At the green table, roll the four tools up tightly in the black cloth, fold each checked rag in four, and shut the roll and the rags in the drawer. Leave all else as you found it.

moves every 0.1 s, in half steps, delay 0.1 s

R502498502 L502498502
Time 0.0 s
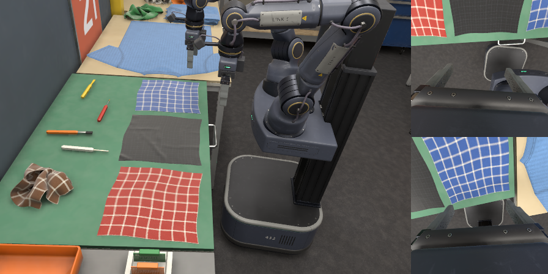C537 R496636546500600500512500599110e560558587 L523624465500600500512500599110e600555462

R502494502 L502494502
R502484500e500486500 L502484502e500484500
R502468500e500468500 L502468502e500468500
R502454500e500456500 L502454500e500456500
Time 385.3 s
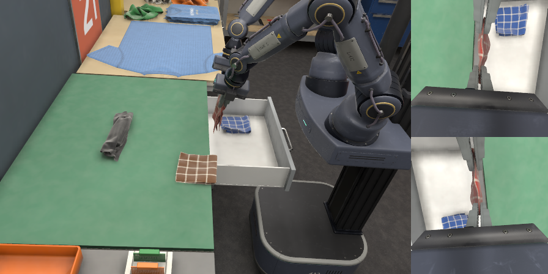C537 R525653515484593466401483501004e577536550 L525654495484593534599517500005e568543433

R503536532 L505536532
R504524520 L504524520502500496500
R502508506500500498500
L502498500500500500500
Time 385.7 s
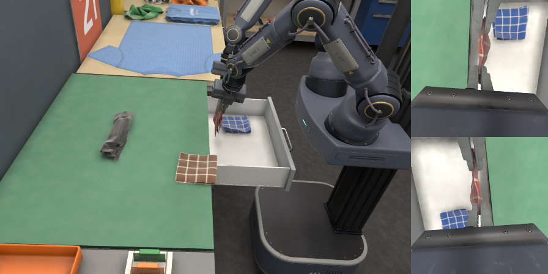C537 R525660520486593465401485501004e574539554 L525660500487593535599514500005e564547437

R502498500
hold
hold
hold
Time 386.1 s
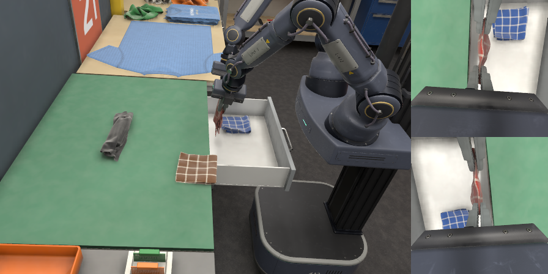C537 R526660520487593466401486501004e574539554 L525660500486593534599515500005e564547438

hold
hold
hold
R500514500500500502500 L502514500
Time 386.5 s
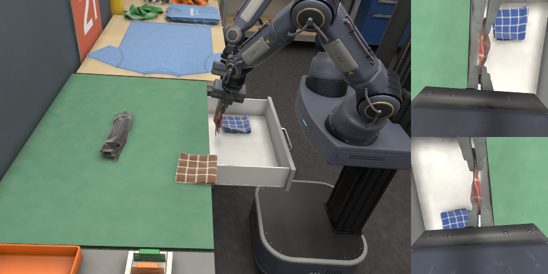C537 R525660520487593466401486501004e574539554 L525660500486593534599515500005e564547438

R500528500 L500528500
R500536500500500502500 L498536500500500502500
R498534500 L500536498
R500536500500500502500 L500536498500500502500
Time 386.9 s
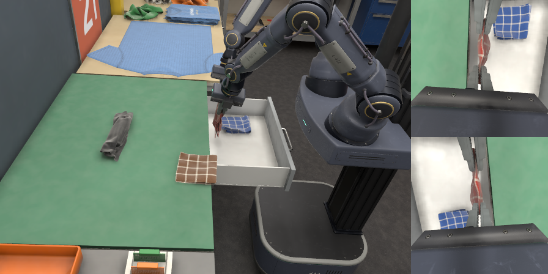C537 R525665520485593466401485501004e569543555 L525665500486593534599515500005e561550440

R498534500500500502500 L500534500500500502500
R500536500500500504500 L500534500
R500534500 L500534500500500502500
R502534500 L502534498
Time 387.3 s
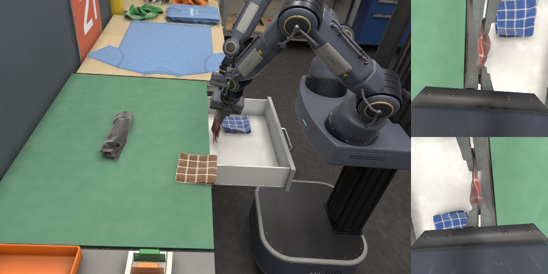C537 R525673520484593466401483501004e564549558 L525673500485593534599516499005e558554443

R504534500 L504534498500500502500
R510532501500500502500 L510532499
R518530500 L516530501
R522528500 L522528500
